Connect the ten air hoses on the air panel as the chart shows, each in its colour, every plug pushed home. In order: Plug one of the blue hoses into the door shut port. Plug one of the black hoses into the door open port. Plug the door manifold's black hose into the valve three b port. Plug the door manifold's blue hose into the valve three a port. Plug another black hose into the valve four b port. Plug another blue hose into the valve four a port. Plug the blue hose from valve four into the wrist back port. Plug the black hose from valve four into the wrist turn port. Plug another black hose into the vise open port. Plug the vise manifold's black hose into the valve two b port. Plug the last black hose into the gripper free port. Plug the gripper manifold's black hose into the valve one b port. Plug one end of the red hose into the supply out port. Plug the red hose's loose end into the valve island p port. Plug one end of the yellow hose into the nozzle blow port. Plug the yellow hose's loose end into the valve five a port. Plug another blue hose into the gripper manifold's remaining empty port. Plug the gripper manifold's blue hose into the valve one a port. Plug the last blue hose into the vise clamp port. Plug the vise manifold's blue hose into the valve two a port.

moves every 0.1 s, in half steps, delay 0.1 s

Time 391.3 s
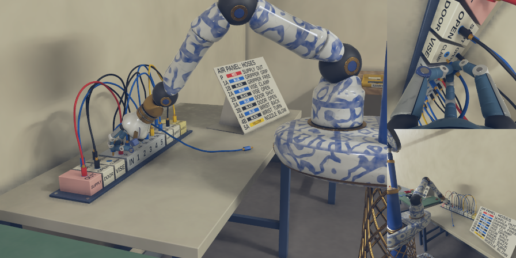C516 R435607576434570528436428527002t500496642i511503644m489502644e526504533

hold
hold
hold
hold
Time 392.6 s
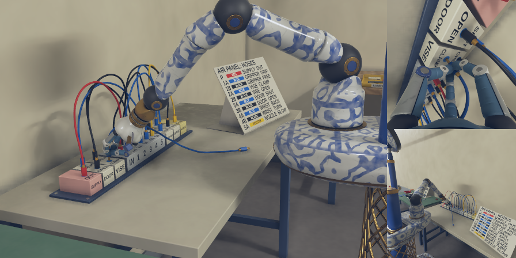C516 R431610576438572530432431525002t500496642i511503644m489502644e524509533

R501506502
R502508499
hold
Rt500509494i477490484
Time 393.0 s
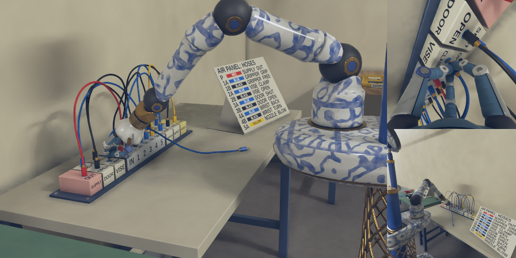C516 R431612576438572530432431525002t500496641i511503644m489502644e523510533

R500502500m523491484
hold
Rt500512492i474488480m527489480
R502506499499500496500t500515489i471487476m530487476
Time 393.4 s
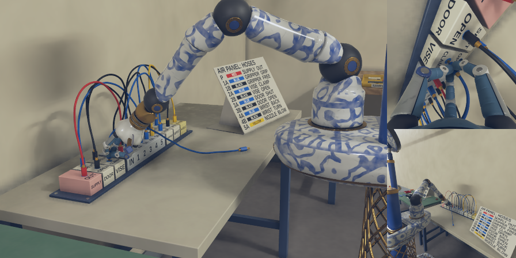C516 R431612576438572530432431525002t500496641i511503644m489502644e523510533

R501508497498500494500i470486475m530487475
R501510497498500494500
R500510496497498493500
R503512497497498493500
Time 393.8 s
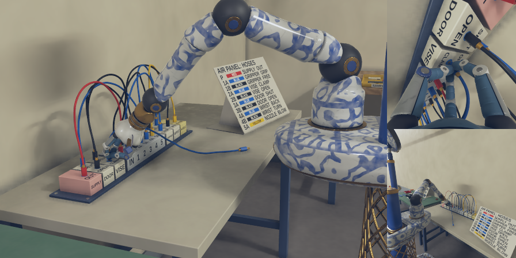C516 R431613576439573530431432525001t500497641i511503644m489503645e523510534

R503514497497500493500
R501516497497500493500
R501518497497500493500
R504520499
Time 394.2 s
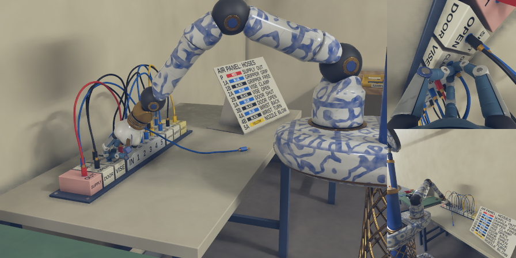C516 R431614576442576528428435526000t500500639i511505644m488504645e522510537

R503518497t500511492m531485474
R503514497
hold
hold
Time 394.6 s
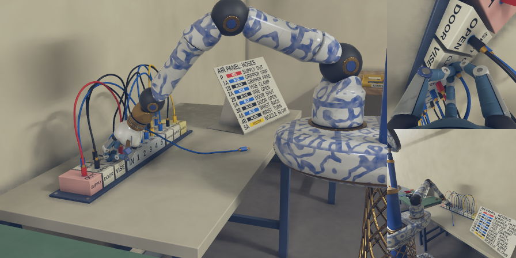C516 R432615576443577528428436526000t500501639i511505645m488504645e522511538

R503508497t500508494i473486478m529486477
R503500497t500497501i485492490m517493489
R503490497t500485506i500501499m501502499
R507482495t500481508i507505502m495506502
R514474492i507507502m494508502
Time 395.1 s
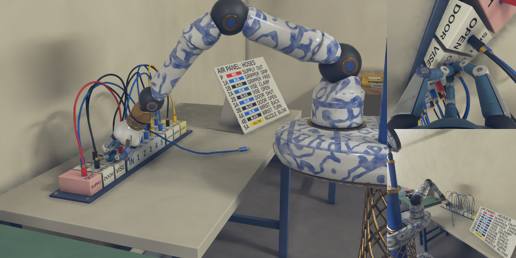C516 R432614576443578528427437527003t500496640i511504645m488503645e522510538

R522474489t500492503m494507502
R535476486i502502501m497503501
R547476484499500498500t500499500m500501500
R560478483502500495500m501499500
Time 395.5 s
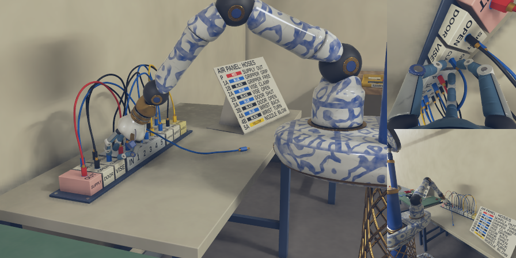C516 R437609574444578528427437527024t500480647i517510646m482511647e526503536

R567482491505498490500
R569484506505494481500
R565488524507492474500
R561490536507490467500
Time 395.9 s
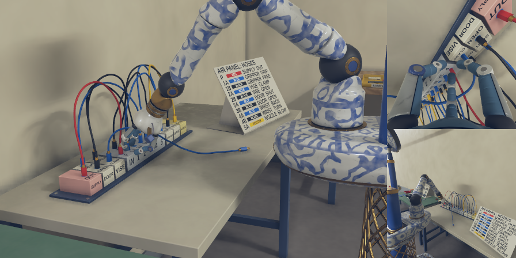C516 R451605572449581528422442523024t500480647i517510647m483510647e533494534

R561492541507490463500
R560492543507488463500
R560492545507488463500
R561496547505488462500
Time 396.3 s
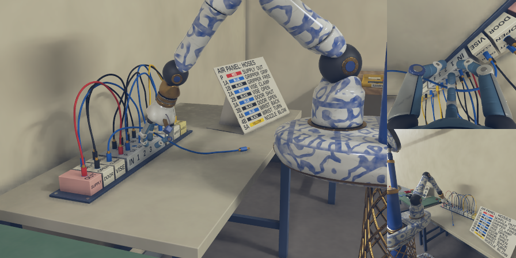C516 R465604580467590530408462514023t500480647i517510647m483510647e537487544

R559498546505488462500
R559498546505486462500
R560498545503486463500
R560500545501488463500
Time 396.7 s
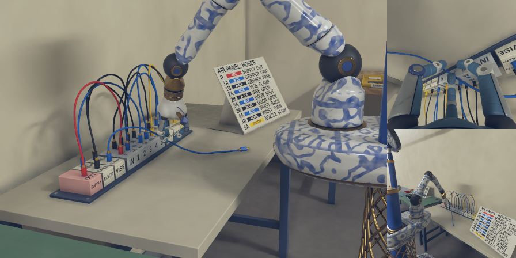C516 R478603590490594531401488503023t500480647i517510647m483510647e538485553

R559500546501488463500
R559500546500488461500
R560500545500488461500
R560502545498488462500
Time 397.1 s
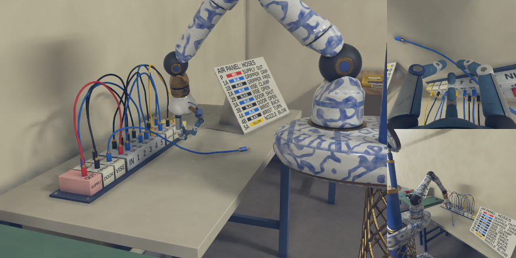C516 R492603600512594532401515493023t500480647i517510647m483510647e538486560

R560504543496488463500
R558508544496488463500
R558512544496488463500
R558516544494488464500
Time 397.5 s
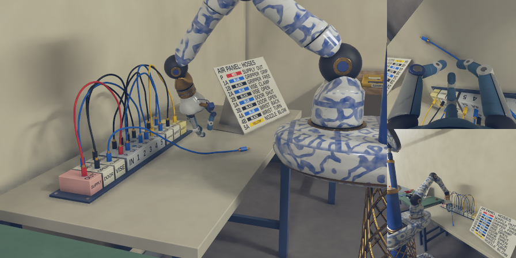C516 R506604609534588532410541484023t500480647i517510647m483510647e535490565

R557520542493490464500
R556522539493490466500
R552526536494490468500
R544534530495494476500
